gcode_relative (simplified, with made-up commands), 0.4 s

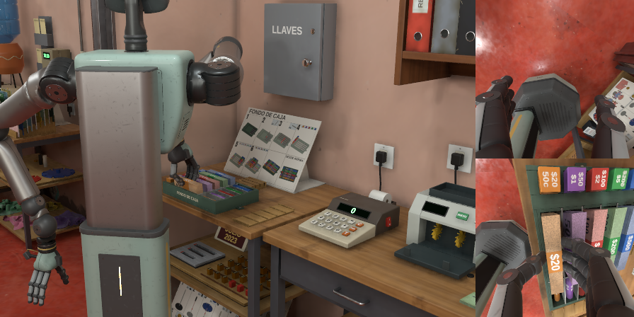R 470 -27 879, 18 -17 -97, 75 -62 24, 18, tips 0 -20 145, 23 16 146, 0 16 146, -23 16 147. L 134 371 573, 0 0 -100, 97 -25 0, 126, tips 0 76 145, 23 -74 147, 0 -74 147, -23 -74 147. Base. Camera -1519 -523 1518, 95 14 -26, 15 -99 0

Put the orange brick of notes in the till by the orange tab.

T1 G91 G1 X-0.1 Y0.1 Z-9.6 A0.0 B0.0 C0.0 S3.2
